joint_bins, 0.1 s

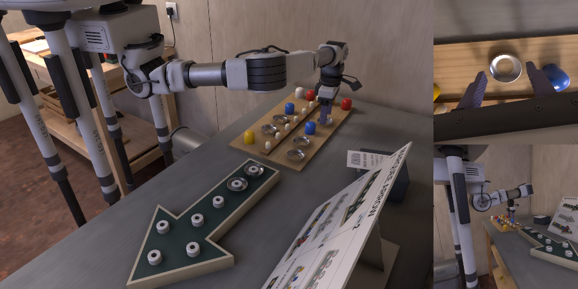R joints 5 99 -101 86 -80 80 -99, 698 350 43, 0 0 -100, -4 -100 0, 64. Torso joints 611. Base. Camera 831 -654 597, -42 72 -56, 89 46 -7

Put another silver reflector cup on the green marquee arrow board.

128 126 127 128 127 127 128 148 128 128 128 128
